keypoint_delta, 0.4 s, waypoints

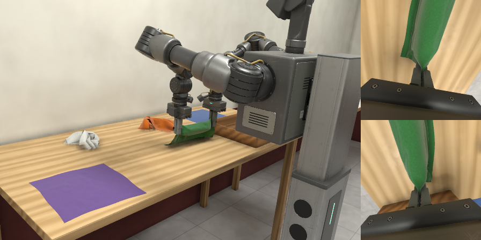R 188 461 1543, 0 100 0, -68 0 73, 4. L 19 460 1389, 0 100 1, 68 0 -73, 3. Base. Camera 1346, 2 28 96, 100 -7 0

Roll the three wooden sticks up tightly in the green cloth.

R515482483497501506503500499 L513482484499499505506500498 B500500501
